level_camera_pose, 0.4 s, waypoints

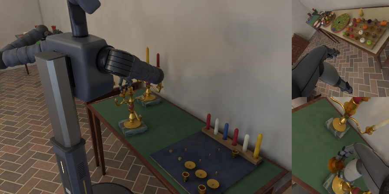R -169 677 1438, -19 97 -17, 71 26 66, 26, tips 4 28 123, 26 68 125, 7 69 125, -11 43 56, -22 42 51. L -642 466 1567, 0 100 0, 19 0 -98, 96, tips 15 12 123, 21 -106 124, 4 -106 125, -13 -107 122, -28 -104 102. Camera 889, -1 45 89, 100 3 0
R458669610481597483571526566026t500500500i500500500m500500500r500500500l500500500 L340616642500600500519500402096t500500500i500500500m500500500r500500500l500500500

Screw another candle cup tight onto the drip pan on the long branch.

R458669610481597483571526565034t503493501i499506500m500505500r500499502l500499502 L339616642
